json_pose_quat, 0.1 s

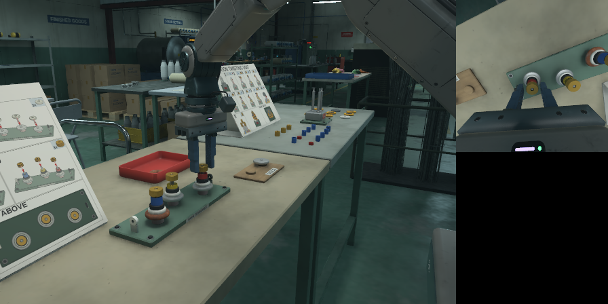R 628 -107 81, 0 0 -100, 30 95 0, 35. Base. Camera 232 543 326, 44 -86 -27, -89 -46 0
{"arm": {"position": [0.628, -0.107, 0.081], "rotation": [0.001, -0.151, -0.989, -0.001], "gripper": 0.035}, "base": [0.000, 0.000, 0.000]}

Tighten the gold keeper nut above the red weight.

{"arm": {"position": [0.628, -0.108, 0.081], "rotation": [0.002, -0.151, -0.989, -0.002]}}
